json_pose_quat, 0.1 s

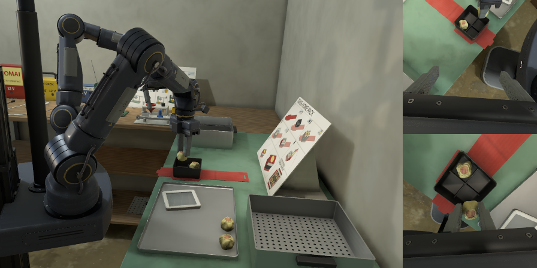R 428 -40 96, 0 -1 -100, 38 -93 1, 28. L 410 176 214, 10 -46 -88, -98 -21 0, 110. Base. Camera 79 -1072 507, 35 89 -30, 93 -36 5
{"right": {"position": [0.428, -0.040, 0.096], "rotation": [0.003, 0.981, 0.192, 0.000], "gripper": 0.028}, "left": {"position": [0.410, 0.176, 0.214], "rotation": [0.153, 0.753, -0.611, 0.188], "gripper": 0.110}, "base": [0.000, 0.000, 0.000]}

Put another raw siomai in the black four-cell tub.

{"right": {"position": [0.428, -0.032, 0.083], "rotation": [-0.001, 0.982, 0.189, 0.001], "gripper": 0.026}, "left": {"position": [0.410, 0.175, 0.214]}}
